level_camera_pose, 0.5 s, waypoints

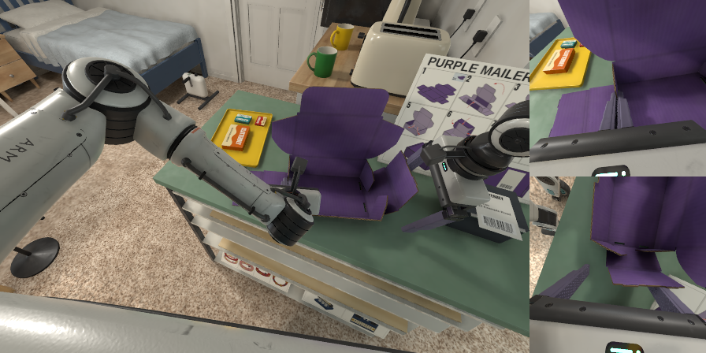R 335 437 272, -7 98 18, 11 -17 98, 128. L 64 480 355, 9 63 77, 99 -1 -11, 2. Base. Head 8 52. Camera 499, 0 79 62, 100 0 0
R584609318493598518511483598128 L516620339509563577599499489002 B500500500 E500500

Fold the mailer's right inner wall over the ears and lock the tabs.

R570605320504596529509470595128 L516626338509567574599499489000
